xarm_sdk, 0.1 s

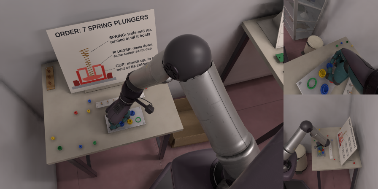R 331 346 10, 0 0 -100, -57 82 0, 5, tips 18 31 106, 18 58 108, 7 44 71, -10 40 63, -22 39 57. Base. Camera -7 271 898, 47 -3 -88, -10 -100 -2
arm.set_servo_cartesian([330.9, 346.3, 9.8, 180.0, -0.2, -145.2])
arm.set_gripper_position(49)
arm.move_thumb(17.5, 30.6, 105.9)
arm.move_index(18.5, 58.4, 107.8)
arm.move_middle(6.7, 43.7, 70.8)
arm.move_ring(-10.0, 40.4, 62.7)
arm.move_little(-21.5, 39.2, 56.7)
base.move(0.0, 0.0, 0.0)

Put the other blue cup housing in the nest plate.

arm.set_servo_cartesian([331.4, 346.2, 11.1, 180.0, -0.2, -145.2])
arm.set_gripper_position(40)
arm.move_thumb(17.6, 30.6, 105.8)
arm.move_index(18.6, 57.3, 107.5)
arm.move_middle(6.6, 43.7, 70.6)
arm.move_ring(-10.1, 40.5, 63.1)
arm.move_little(-21.0, 39.2, 57.0)
base.move(-0.2, -0.2, 0.0)
